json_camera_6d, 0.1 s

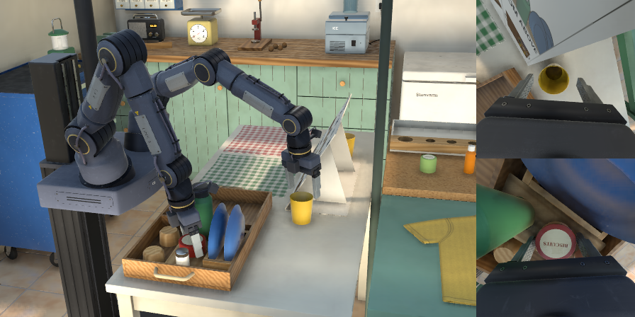R -121 228 1523, 17 89 43, 40 33 -85, 82. L 194 90 1691, 14 87 47, 69 25 -68, 88. Base. Camera 844, -4 -92 -38
{"right": {"position": [-0.121, 0.228, 1.523], "rotation": [0.898, -0.320, 0.302, 0.405, 0.335, -0.851], "gripper": 0.082}, "left": {"position": [0.194, 0.090, 1.691], "rotation": [0.708, -0.419, 0.568, 0.692, 0.253, -0.676], "gripper": 0.088}, "base": [0.000, 0.000, 0.000]}

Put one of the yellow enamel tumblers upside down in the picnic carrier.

{"right": {"position": [-0.121, 0.209, 1.515], "rotation": [0.898, -0.319, 0.302, 0.405, 0.335, -0.851], "gripper": 0.082}, "left": {"position": [0.190, 0.111, 1.699], "rotation": [0.709, -0.419, 0.567, 0.691, 0.252, -0.678], "gripper": 0.088}, "base": [0.000, 0.000, 0.000]}
